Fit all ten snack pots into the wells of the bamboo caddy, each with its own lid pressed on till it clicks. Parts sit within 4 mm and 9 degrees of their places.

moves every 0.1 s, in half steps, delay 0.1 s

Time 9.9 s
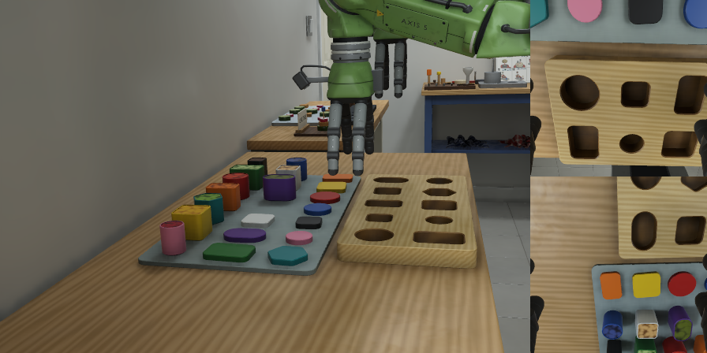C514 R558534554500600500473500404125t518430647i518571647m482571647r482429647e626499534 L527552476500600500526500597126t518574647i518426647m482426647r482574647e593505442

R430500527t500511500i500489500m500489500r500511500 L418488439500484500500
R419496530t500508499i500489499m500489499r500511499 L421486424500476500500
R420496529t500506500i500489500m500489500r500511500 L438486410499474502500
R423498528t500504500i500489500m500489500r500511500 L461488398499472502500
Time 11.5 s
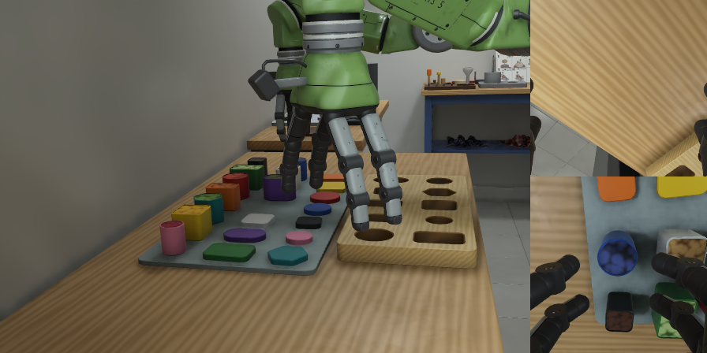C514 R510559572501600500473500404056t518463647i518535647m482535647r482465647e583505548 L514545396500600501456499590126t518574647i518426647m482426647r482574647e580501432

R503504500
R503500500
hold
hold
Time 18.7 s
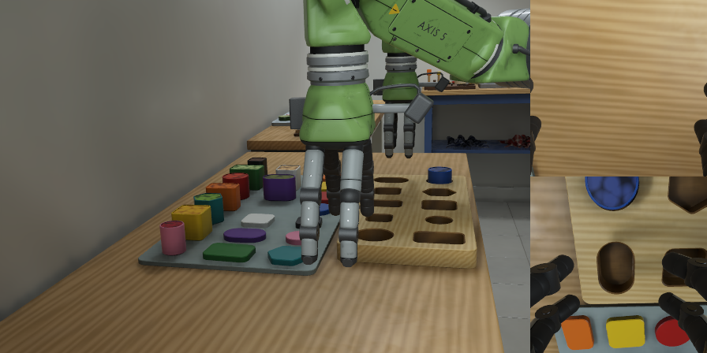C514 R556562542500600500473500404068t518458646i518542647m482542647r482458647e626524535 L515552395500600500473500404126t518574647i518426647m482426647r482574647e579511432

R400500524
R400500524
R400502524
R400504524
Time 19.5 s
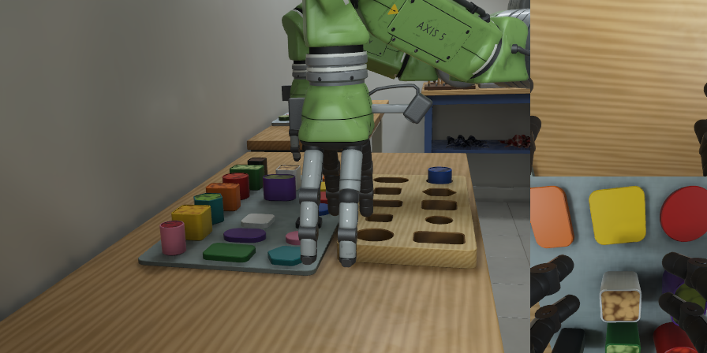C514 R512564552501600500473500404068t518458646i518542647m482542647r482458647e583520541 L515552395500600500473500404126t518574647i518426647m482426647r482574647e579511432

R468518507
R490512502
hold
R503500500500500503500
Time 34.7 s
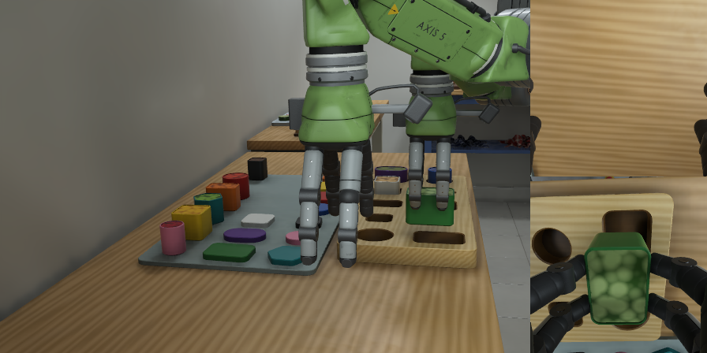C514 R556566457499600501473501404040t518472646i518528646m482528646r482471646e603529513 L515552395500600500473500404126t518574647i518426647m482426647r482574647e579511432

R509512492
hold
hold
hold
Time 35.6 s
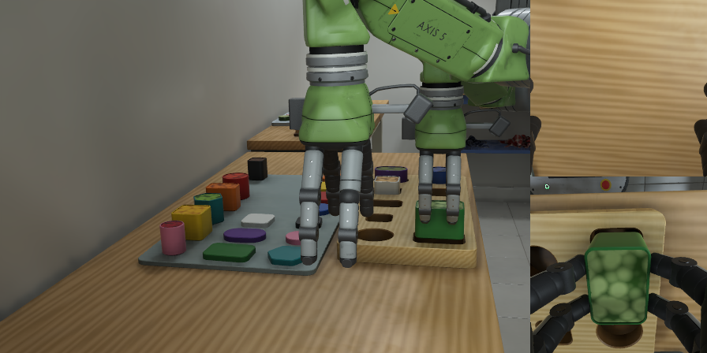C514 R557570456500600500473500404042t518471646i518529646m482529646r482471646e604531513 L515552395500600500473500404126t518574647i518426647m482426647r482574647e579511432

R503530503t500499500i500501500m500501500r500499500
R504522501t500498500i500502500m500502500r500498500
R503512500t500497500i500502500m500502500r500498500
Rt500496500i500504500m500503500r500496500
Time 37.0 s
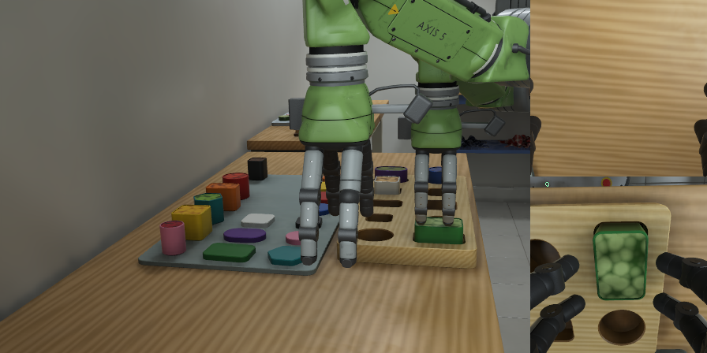C514 R553565459500600500474500403059t518462646i518537646m482537646r482462647e601528513 L515552395500600500473500404126t518574647i518426647m482426647r482574647e579511432

R418486567
R415498572
R413500570
R413500570
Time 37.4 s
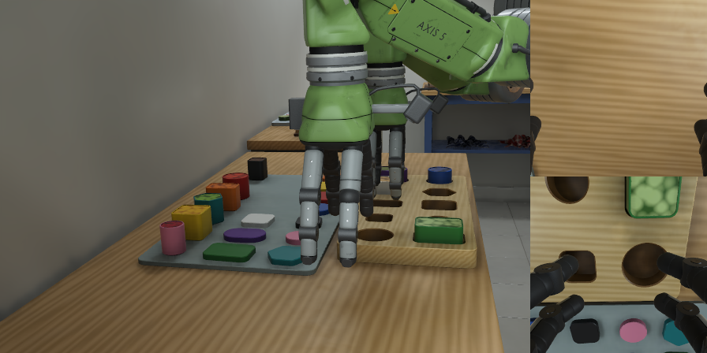C514 R536562473500600500474500403060t518462646i518538646m482538646r482462647e593526516 L515552395500600500473500404126t518574647i518426647m482426647r482574647e579511432

R415498572
R416498570
R416498570500498503500
R416498570
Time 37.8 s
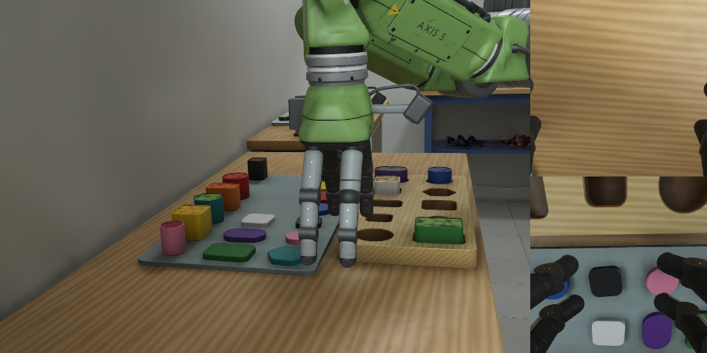C514 R514562490500600500475500403060t518462646i518538646m482538646r482462647e581523519 L515552395500600500473500404126t518574647i518426647m482426647r482574647e579511432

R416498570
R415500572
R414500569
R414502569
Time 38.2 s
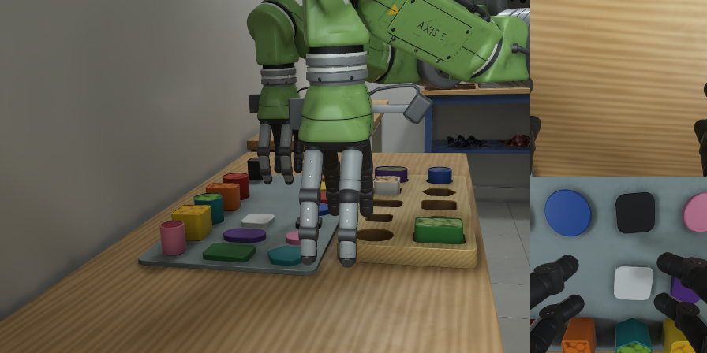C514 R497562504501600500475500403060t518462646i518538646m482538646r482462647e568516523 L515552395500600500473500404126t518574647i518426647m482426647r482574647e580511432

R414504569
R418510567
R427514561
R449516543500500503500
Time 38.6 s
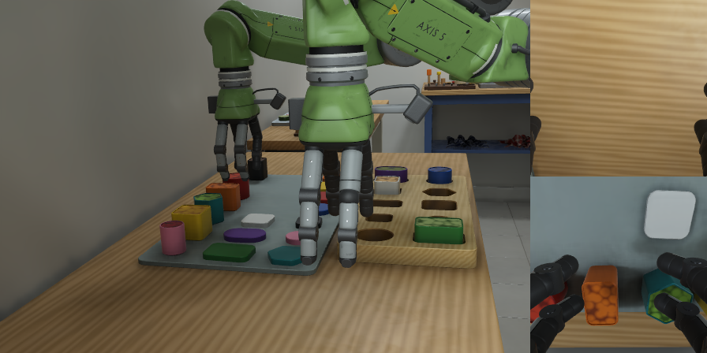C514 R477565520501600500475500403060t518462646i518538646m482538646r482462646e553504528 L515552395500600500473500404126t518574647i518426647m482426647r482574647e580511432

R472516523
R491510508
hold
Re496484499
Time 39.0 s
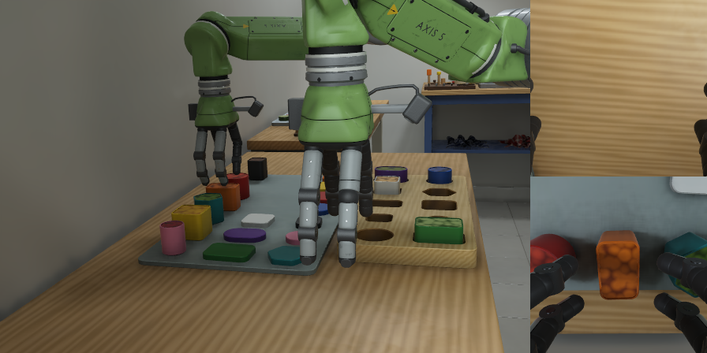C514 R472567523500600500475500403060t518462646i518538646m482538646r482462647e550499529 L515552395500600500473500404126t518574647i518426647m482426647r482574647e580511432

hold
hold
R504518501t500503500i500497500m500497500r500503500e493486499
R504536501500498500500t500508500i500492500m500492500r500508500e491486498
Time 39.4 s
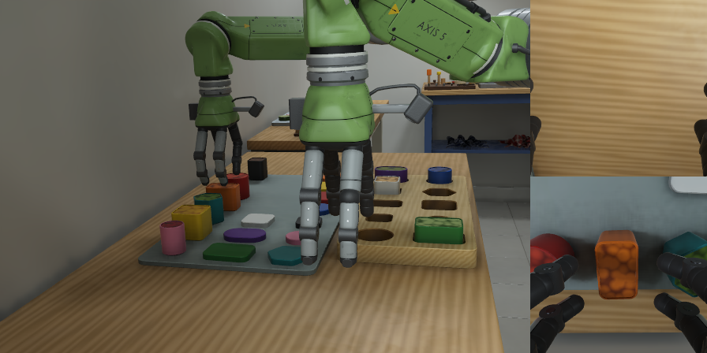C514 R472568523500600500475500403060t518462646i518538646m482538646r482462647e549498529 L515552395500600500473500404126t518574647i518426647m482426647r482574647e580511432

R504536501t500512500i500488500m500488500r500512500e491492498
R504524501t500512500i500488500m500488500r500512500e493496499
R503510503t500512500i500488500m500488500r500512500
R504504501t500505500i500495500m500495500r500505500
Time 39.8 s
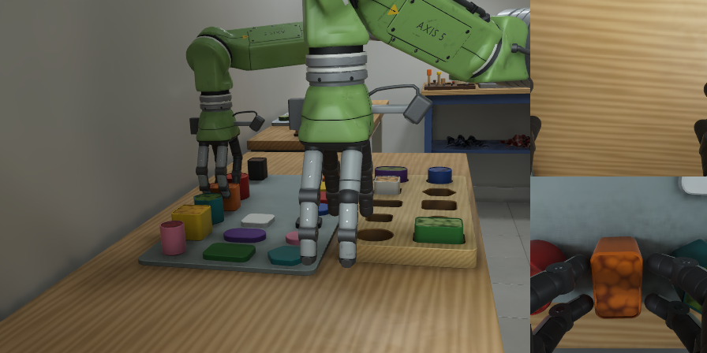C514 R472575523500600500476500403036t518474646i518526647m482526646r482473647e548497529 L515552395500600500473500404126t518574647i518426647m482426647r482574647e580511432

R504498501t500504499i500492498m500493498r500507498
R507496501t500509497i500485495m500485495r500515495
R518484497t500513495i500480493m500480493r500520493
R536470492m500482493r500519493
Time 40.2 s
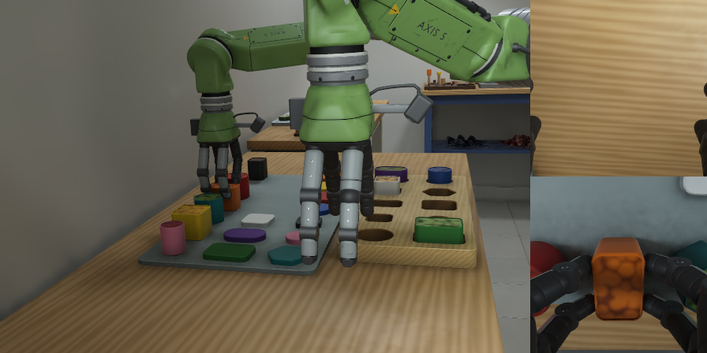C514 R473574522500600500476500403033t518475647i518525646m482524646r482475647e550500529 L515552395500600500473500404126t518574647i518426647m482426647r482574647e580511432

R567468484
R595472476m500482494
R609482472
R609488472500502497500
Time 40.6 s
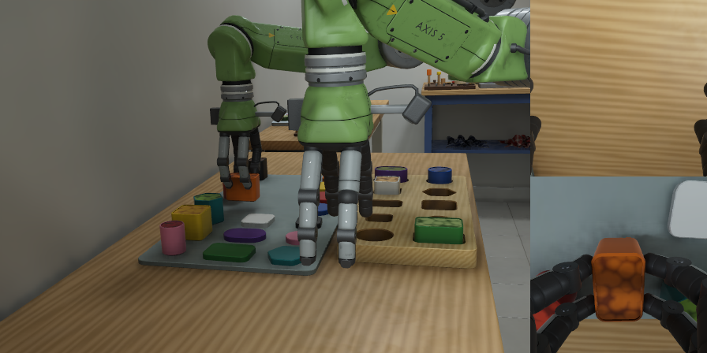C514 R488568518499600500476500403032t518476646i518525646m482524646r482476646e568516528 L515552395500600500473500404126t518574647i518426647m482426647r482574647e580511432

R604492471500502497500
R604496471
R604498471500502497500
R606498472
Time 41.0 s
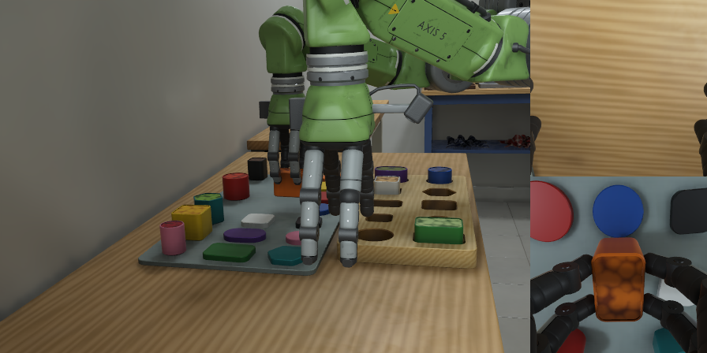C514 R511567512499600500475500403032t518476646i518525646m482524646r482476646e587525528 L515552395500600500473500404126t518574647i518426647m482426647r482574647e579511432

R607500471
R606500472
R602500474
R592502476501502498500
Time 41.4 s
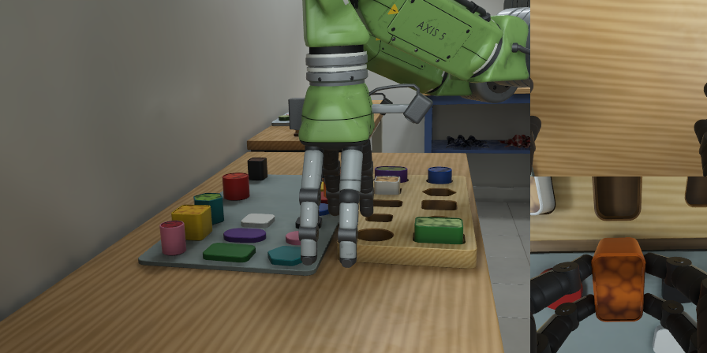C514 R533567506499600500474500403032t518476646i518525646m482524646r482476646e605529530 L515552395500600500473500404126t518574647i518426647m482426647r482574647e579511432

R568502482
R545502488
R521502494
hold
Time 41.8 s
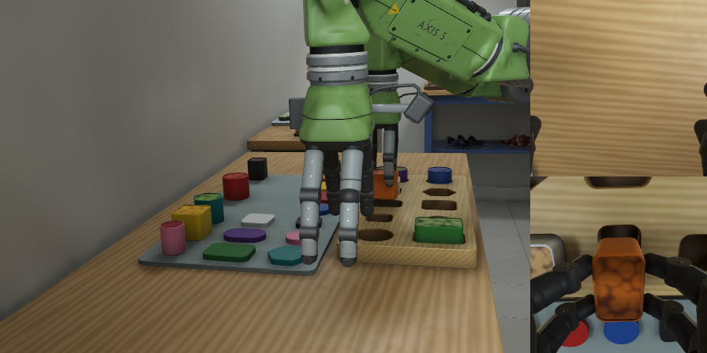C514 R546567503499600501473500404032t518476646i518525646m482524646r482476646e613530532 L515552395500600500473500404126t518574647i518426647m482426647r482574647e579511432

R503500500498500499500
hold
hold
R503510500t500509497i500485495m500486496r500514496
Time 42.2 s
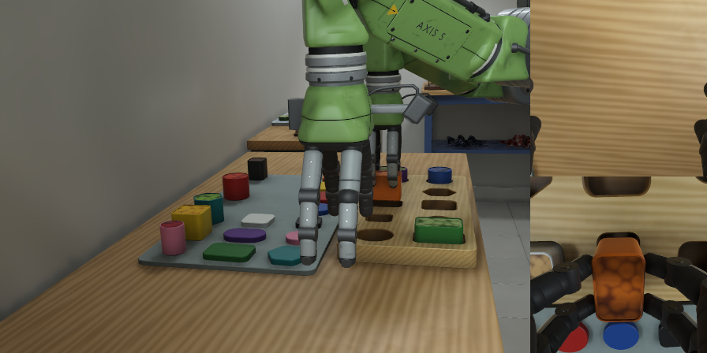C514 R546567502500600500473500404032t518476646i518525646m482524646r482476646e613530532 L515552395500600500473500404126t518574647i518426647m482426647r482574647e579511432

R503524500500498500500t500503499i500495499m500495499r500505499
R502532501t500499500i500501500m500501500r500499500
R502532501t500499500m500501500r500499500
R502524501t500498500i500502500m500502500r500499500
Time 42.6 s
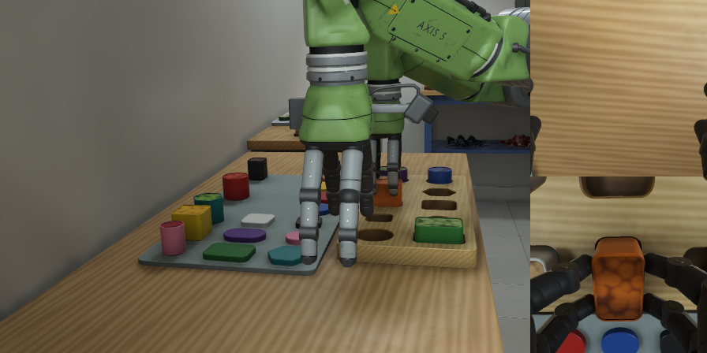C514 R546573502500600500474500403035t518474646i518526647m482526646r482474647e614533532 L515552395500600500473500404126t518574647i518426647m482426647r482574647e579511432

R502512501t500498500i500502500m500502500r500498500
Rt500496500i500504500m500504500r500496500
Re509486502
Re507484504
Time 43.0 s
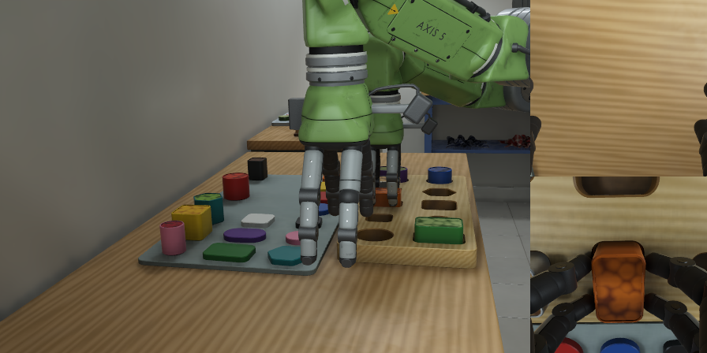C514 R546575502500600500474500403043t518471646i518530647m482529646r482471647e614533532 L515552395500600500473500404126t518574647i518426647m482426647r482574647e579511432

Rt500499500
Rt500499500r500499500
R503496500t500497500i500503500m500503500r500497500
R502476501t500492500i500508500m500508500r500492500
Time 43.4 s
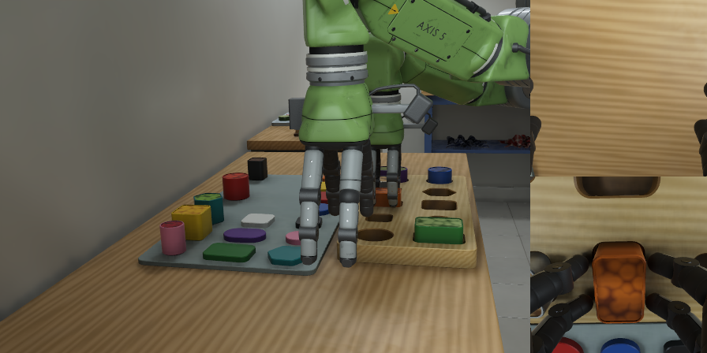C514 R546575502500600500474500403045t518469646i518531647m482530646r482470647e614532532 L515552395500600500473500404126t518574647i518426647m482426647r482574647e579511432

R497454503t500490500i500511500m500511500r500489500
R478438516t500492500
R454436529i500505500r500495500
R431458543
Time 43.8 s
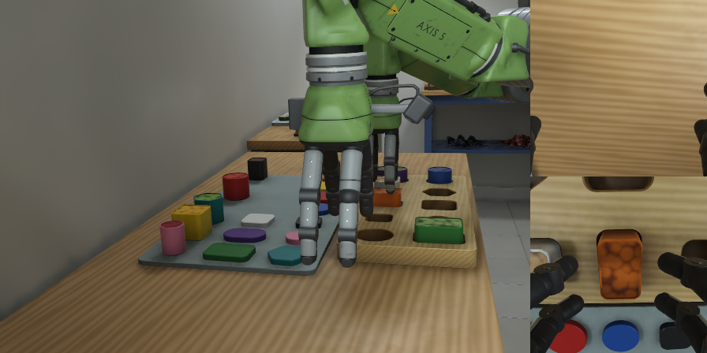C514 R542565504500600500474500403065t518460646i518540647m482540646r482460647e609526531 L515552395500600500473500404126t518574647i518426647m482426647r482574647e579511432

R416484552
R409496554
R408500555
R408500555
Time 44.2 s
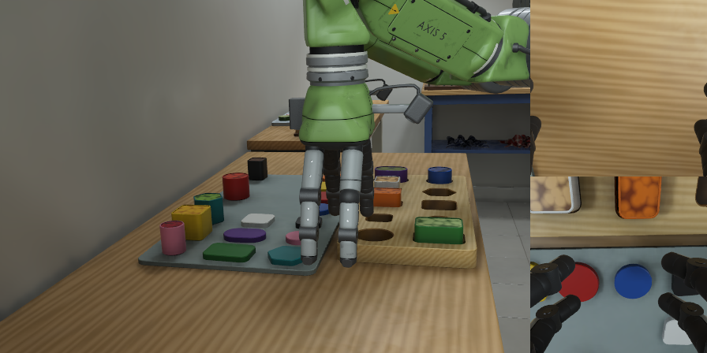C514 R521562516501600500474500403066t518459646i518541647m482541646r482459647e593523530 L515552395500600500473500404126t518574647i518426647m482426647r482574647e579511432

R409498556
R410500555
R408502555
R408504555
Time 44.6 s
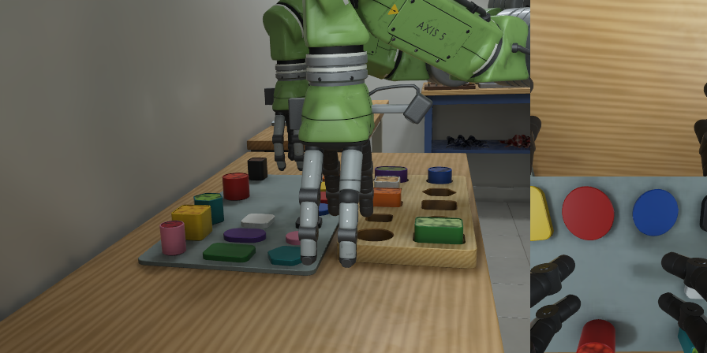C514 R504562527501600500474500403066t518459646i518541647m482541646r482459647e575517533 L515552395500600500473500404126t518574647i518426647m482426647r482574647e580511432

R409506554
R413510552
R423514547
R447516531
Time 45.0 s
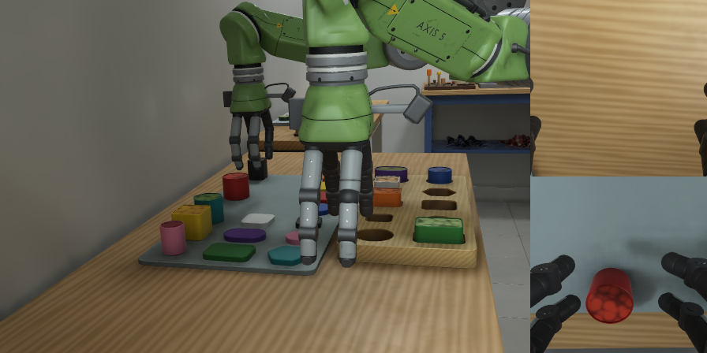C514 R484564538502600500474500403066t518459646i518541647m482541646r482459647e558507537 L515552395500600500473500404126t518574647i518426647m482426647r482574647e580511432

R472516518500502506500
R489512506
Re494484500
hold
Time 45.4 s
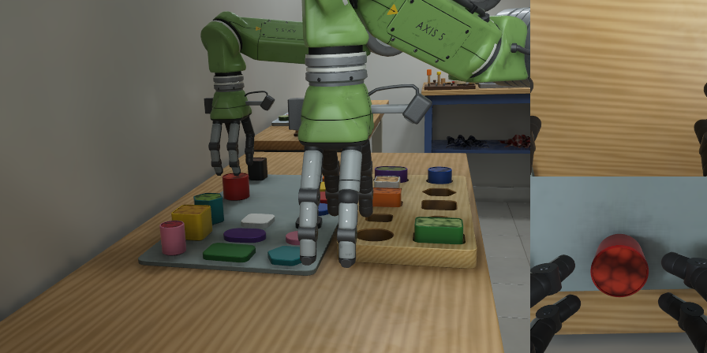C514 R478567541500600500473500404066t518459646i518541647m482541646r482459647e555504538 L515552395500600500473500404126t518574647i518426647m482426647r482574647e580511432

R504498501500500500500
hold
hold
R502518501t500503500i500497500m500497500r500503500e497492500 Le498502499
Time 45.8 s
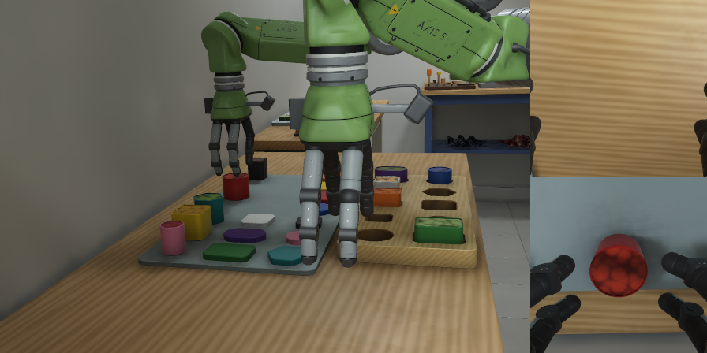C514 R478567541500600500473500404066t518459646i518541647m482541646r482459647e555504538 L515552395500600500473500404126t518574647i518426647m482426647r482574647e580511432

R503536503t500509500i500492500m500492500r500508500
R504534501t500512500i500488500m500488500r500512500
R503524500t500512500i500488500m500488500r500512500
R503514500t500512500i500488500m500488500r500512500
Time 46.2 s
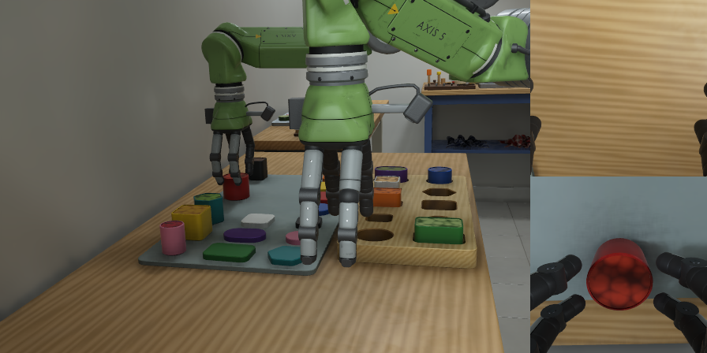C514 R478574541500600500473500404045t518470647i518531647m482531647r482469647e555504538 L515552395500600500473500404126t518574647i518426647m482426647r482574647e580511432

Rt500507500i500489500m500489500r500511500
Rt500503499i500494499m500495499r500505499
R506494500t500508497i500487496m500488496r500511496
R512482489t500511496i500483494m500484494r500516494
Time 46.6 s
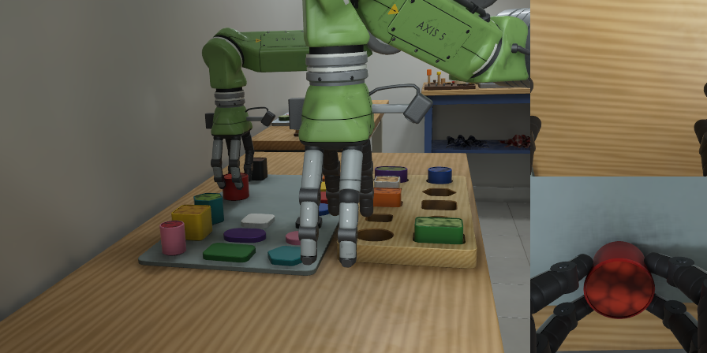C514 R478575541500600500473500404038t518473647i518527647m482527647r482473647e555504538 L515552395500600500473500404126t518574647i518426647m482426647r482574647e580511432

R522470474t500509497i500487496m500488496r500512496
R542470449i500488496m500489497
R556474426t500510497i500486496m500487497r500514496
R563480417t500512497i500484495m500485496r500516495
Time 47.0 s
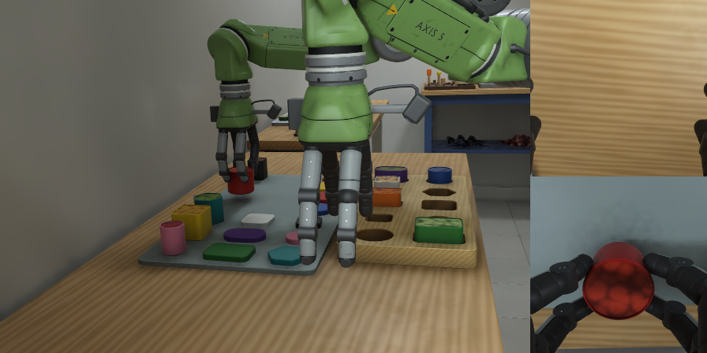C514 R484570533500600500473500404037t519474646i518526647m482526646r482474646e563511534 L515552395500600500473500404126t518574647i518426647m482426647r482574647e580511432

R566486414t500513496i500482494m500483495r500518494
R563492414
R563496414
R563498414
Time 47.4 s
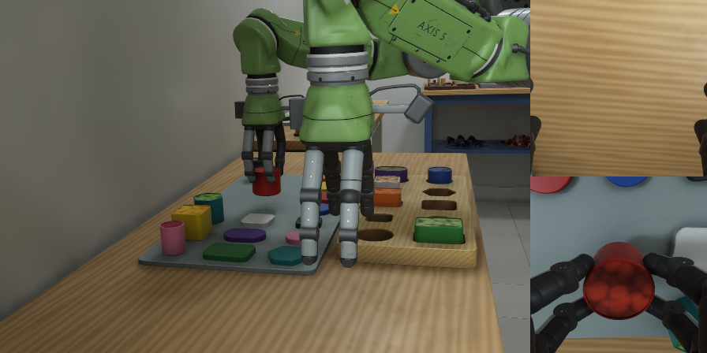C514 R497567515499600500473500404036t519474646i518526646m482526646r482474646e574517527 L515552395500600500473500404126t518574647i518426647m482426647r482574647e579511432

R563498414
R565498416
R566498414
R565498416
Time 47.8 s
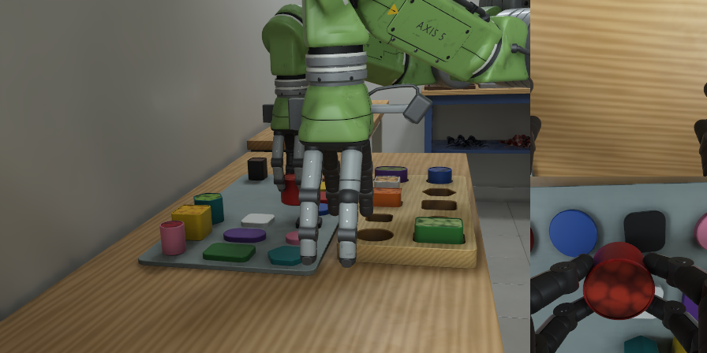C514 R511567496499600500473500404036t519474646i518526646m482526646r482474646e583521521 L515552395500600500473500404126t518574647i518426647m482426647r482574647e579511432

R563500414
R562500416
R563500417
R561498420
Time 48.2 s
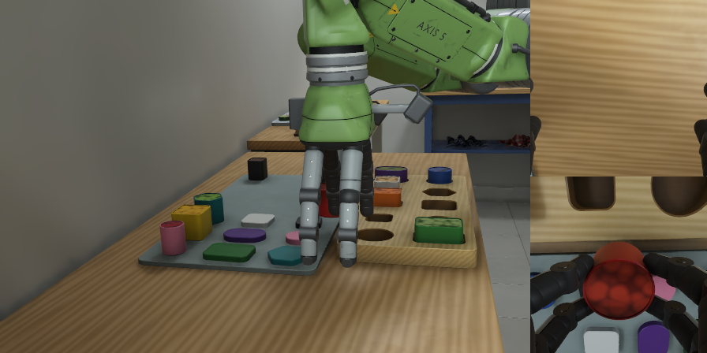C514 R524567477500600501473500404036t519474646i518526646m482526646r482474646e589523515 L515552395500600500473500404126t518574647i518426647m482426647r482574647e579511432

R554498428
R540500447
R526500470
R513498488
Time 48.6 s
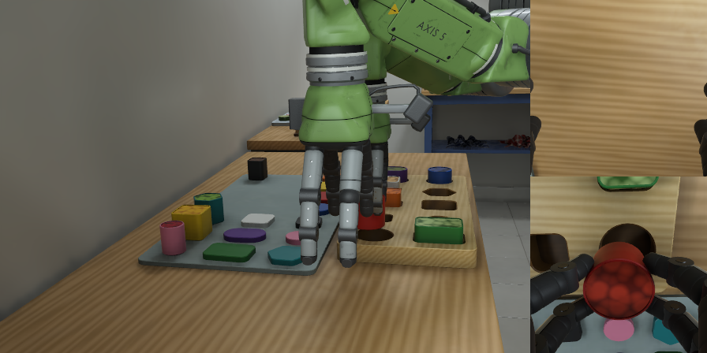C514 R534567463500600501473500404036t519474646i518526646m482526646r482474646e592523511 L515552395500600500473500404126t518574647i518426647m482426647r482574647e579511432

R505498497
hold
hold
hold
hold
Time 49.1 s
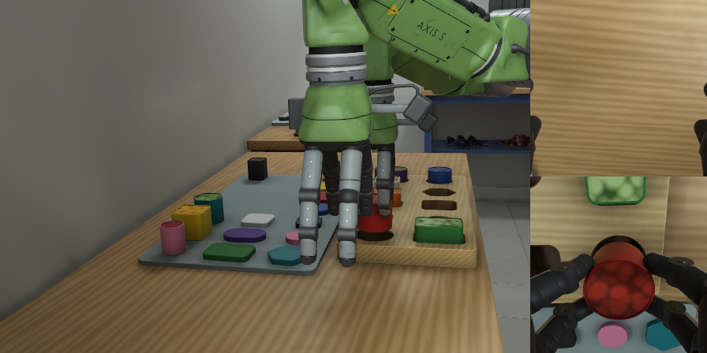C514 R535567462500600500473500404036t519474646i518526646m482526646r482474646e592523511 L515552395500600500473500404126t518574647i518426647m482426647r482574647e579511432

R503512503t500506499i500491498m500491498r500509498e500518500
R503526503t500499500i500499500m500499500r500501500e503522503
R503532503i500501500m500501500r500499500
R502530501500500503500t500499500i500501500m500502500r500499500
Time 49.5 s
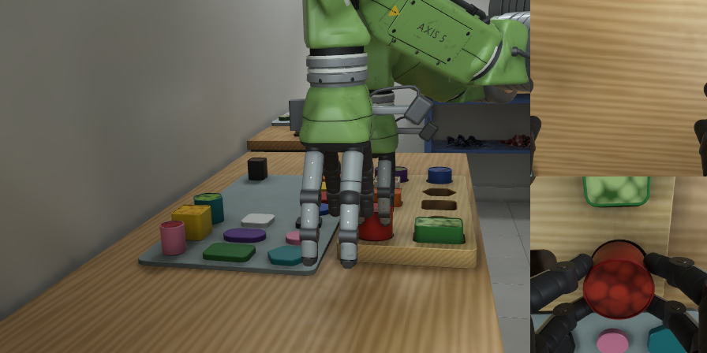C514 R535572462500600500473500404039t519473646i518528647m482527646r482473647e593526511 L515552395500600500473500404126t518574647i518426647m482426647r482574647e579512431

R503524500t500499500i500502500m500502500r500498500
R503512500t500497500i500502500m500502500r500498500
Rt500494500i500506500m500506500r500494500
Rm500505500
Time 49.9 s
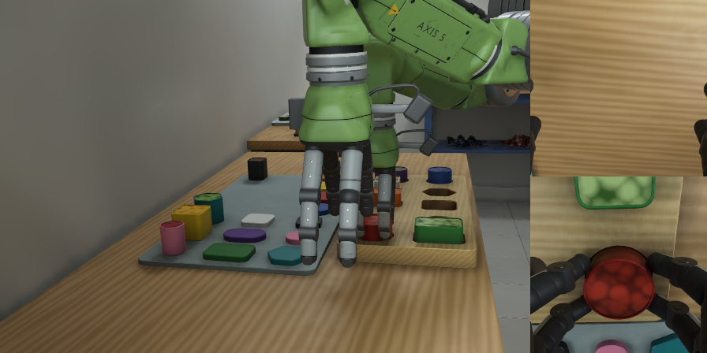C514 R535575462499600500473500404045t519470647i518530647m482530646r482470647e593527511 L515552395500600500473500404126t518574647i518426647m482426647r482574647e579512431

R503500503t499497500i500504500
hold
hold
Rt500499500
R502486501
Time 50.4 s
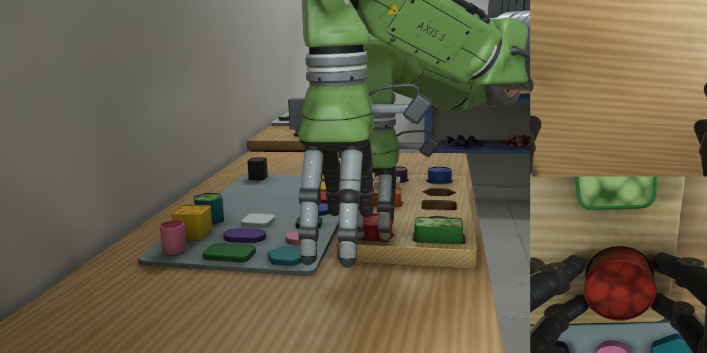C514 R535576462499600500473500404051t518467646i518534647m482534646r482466646e594528512 L515552395500600500473500404126t518574647i518426647m482426647r482574647e579512431

R502462501
R498438511
R492418528
R483428551500496500500
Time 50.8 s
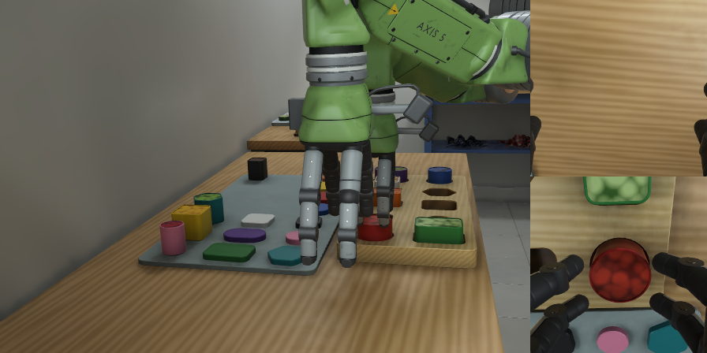C514 R534566464499600500473500404052t518466646i518534647m482534646r482466646e592524512 L515552395500600500473500404126t518574647i518426647m482426647r482574647e579512431

R471462580501488498500
R464488601501482498500
R461498606501480498500
R461500604501478498500
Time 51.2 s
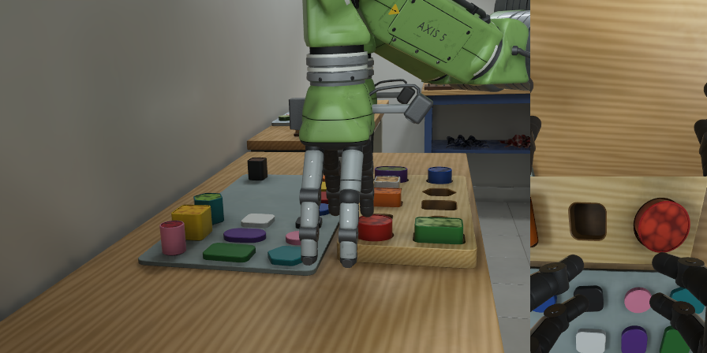C514 R527558482499600500483499402052t518466646i518534647m482534646r482466646e591521519 L515552395500600500473500404126t518574647i518426647m482426647r482574647e579512431

R461500604500478500500
R461498604502480501500
R461500604502480501500
R461498604502478501500
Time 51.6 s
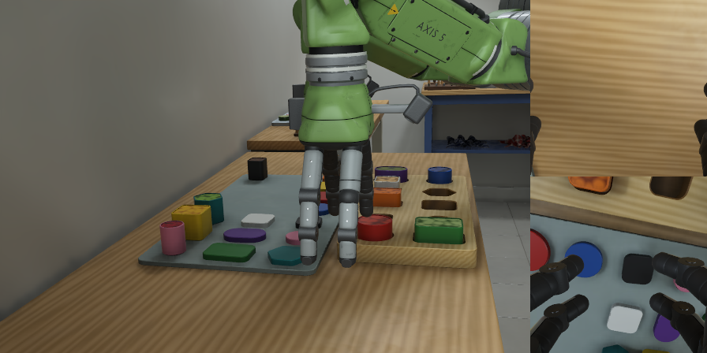C514 R517559507500600499501499400052t518466646i518534647m482534646r482466646e588519527 L515552395500600500473500404126t518574647i518426647m482426647r482574647e579512431

R461498604502478501500
R461498604502478501500
R461500604502480501500
R462500605503480500500
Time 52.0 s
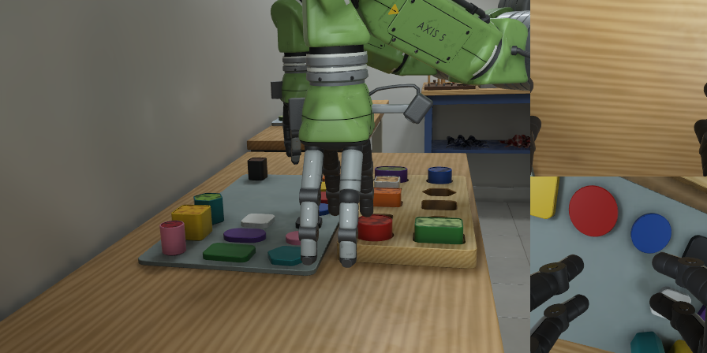C514 R509558526500600499515499401052t518466646i518534647m482534646r482466646e582517534 L515552395500600500473500404126t518574647i518426647m482426647r482574647e579512431

R462498602502478501500
R461500604502478501500
R461504604502480501500
R462506602502480501500
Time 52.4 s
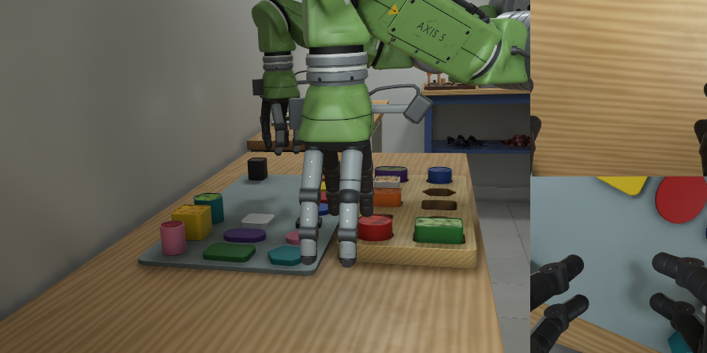C514 R500559549500600499531499405052t518466646i518534647m482534646r482466646e574512542 L515552395500600500473500404126t518574647i518426647m482426647r482574647e579512431

R462508602502480501500e457466547
R462514599502484501500e458464546
R464522593
R474528570
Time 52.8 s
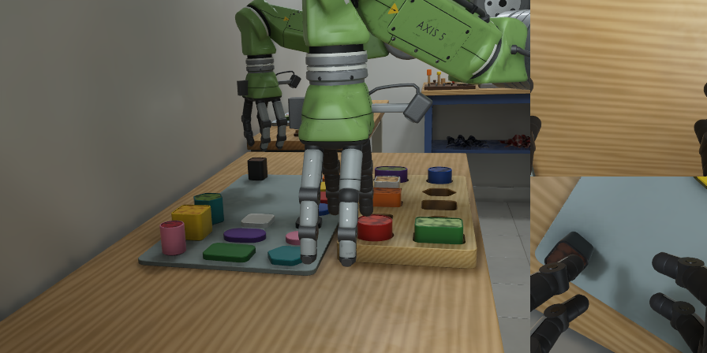C514 R491562571501600499543499410052t518466646i518534647m482534646r482466646e564505552 L515552395500600500473500404126t518574647i518426647m482426647r482574647e579512431

R483526541
R494520516
R500508503
hold
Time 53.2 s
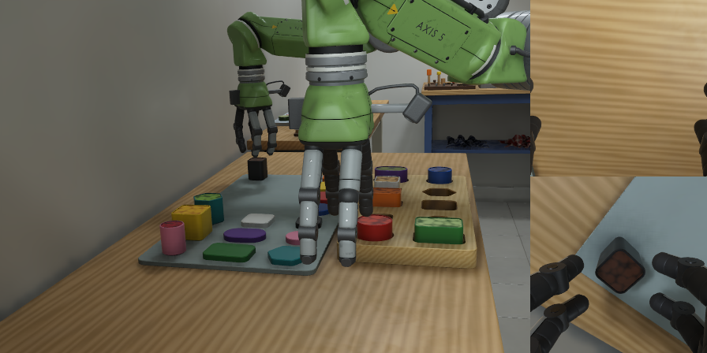C514 R488567579501600500543499410052t518466646i518534647m482534646r482466646e561504555 L515552395500600500473500404126t518574647i518426647m482426647r482574647e579512431

hold
hold
R503518497t500505500i500494500m500495500r500505500
R504536495t500511500i500488500m500489500r500511500
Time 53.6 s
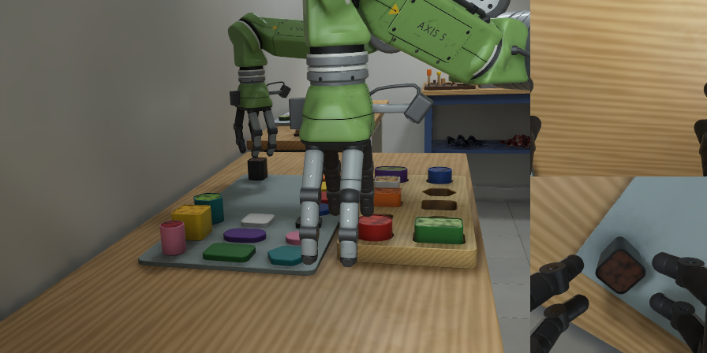C514 R488567579500600500543500410052t518466646i518534647m482534646r482466646e562505555 L515552395500600500473500404126t518574647i518426647m482426647r482574647e579512431

R505536497t500512500i500488500m500488500r500512500
R503524500t500512500i500487500m500488500r500512500
R503512500t500511500i500492500m500489500r500511500
R503504500t500504499i500493498m500495499r500506499
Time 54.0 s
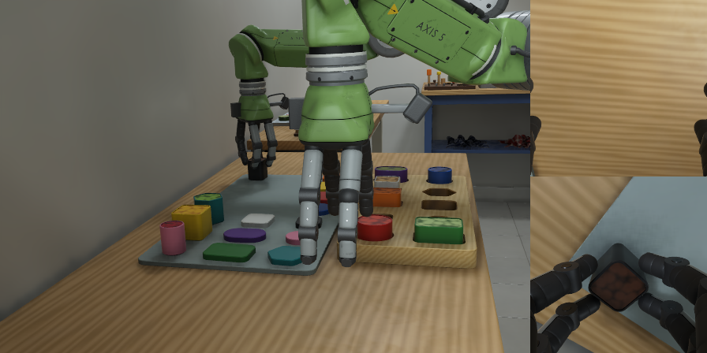C514 R488575578500600500543500410025t518480647i518521647m482521646r482479647e562507555 L515552395500600500473500404126t518574647i518426647m482426647r482574647e579512431

Rt500508497i500487495m500488496r500512496
R503498500t500511495i500482492m500483493r500516493
R503496500i500484494
R504492498r500516494
